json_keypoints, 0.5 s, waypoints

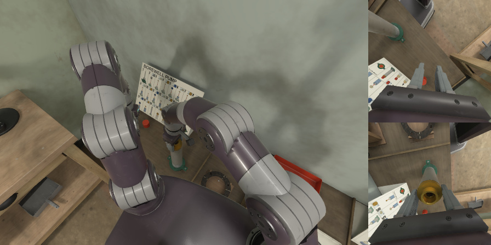R 308 208 252, 0 0 -100, -98 18 0, 58. L 307 437 248, -14 -7 -99, -42 91 -1, 29. Base. Head 24 56. Camera 6 33 936, 51 23 -83, 41 -91 0
{"right": {"points": [308.1, 208.0, 372.5, 346.5, 201.1, 252.5, 269.9, 215.0, 252.5]}, "left": {"points": [323.9, 445.4, 366.0, 296.3, 459.2, 247.4, 317.2, 414.3, 247.7]}, "base": [0.0, 0.0, 0.000], "head": [0.419, 0.977]}

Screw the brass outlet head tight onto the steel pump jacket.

{"right": {"points": [308.7, 208.1, 371.6, 322.2, 173.5, 251.6, 295.3, 242.3, 251.5]}, "left": {"points": [324.2, 445.3, 366.0, 296.6, 459.2, 247.4, 317.5, 414.3, 247.6]}, "base": [0.1, 0.1, 0.000]}
